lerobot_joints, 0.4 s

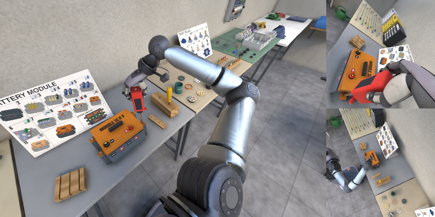R joints 131 85 70 107 -61 -77 -31, 425 -268 296, 1 1 -100, 57 82 1, 36, tips 13 14 104, 18 62 105, 4 63 105, -10 63 102. Torso joints 825. Base. Head -48 49. Camera 102 -61 645, 44 -49 -75, -75 -66 0
{"j1.pos": 131.3, "j2.pos": 85.2, "j3.pos": 69.6, "j4.pos": 107.3, "j5.pos": -61.3, "j6.pos": -76.5, "j7.pos": -30.9, "grip.pos": 44, "thumb_x.pos": 13.1, "thumb_y.pos": 14.4, "thumb_z.pos": 104.4, "index_x.pos": 17.9, "index_y.pos": 62.4, "index_z.pos": 105.3, "middle_x.pos": 3.8, "middle_y.pos": 62.7, "middle_z.pos": 105.2, "ring_x.pos": -10.2, "ring_y.pos": 62.7, "ring_z.pos": 102.0, "t1.pos": 825.0, "forward.pos": 0.0, "left.pos": 0.0, "turn_left.pos": 0.0, "pan.pos": -48.4, "tilt.pos": 48.5}

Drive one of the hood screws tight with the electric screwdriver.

{"j1.pos": 130.7, "j2.pos": 85.5, "j3.pos": 69.0, "j4.pos": 107.7, "j5.pos": -61.9, "j6.pos": -75.3, "j7.pos": -30.9, "grip.pos": 26, "thumb_x.pos": 16.2, "thumb_y.pos": 55.3, "thumb_z.pos": 87.3, "index_x.pos": 16.4, "index_y.pos": 37.7, "index_z.pos": 97.3, "middle_x.pos": 4.1, "middle_y.pos": 49.1, "middle_z.pos": 101.0, "ring_x.pos": -9.8, "ring_y.pos": 57.0, "ring_z.pos": 100.8, "t1.pos": 824.7, "forward.pos": 0.1, "left.pos": 0.1, "turn_left.pos": 0.0, "pan.pos": -48.2, "tilt.pos": 48.4}
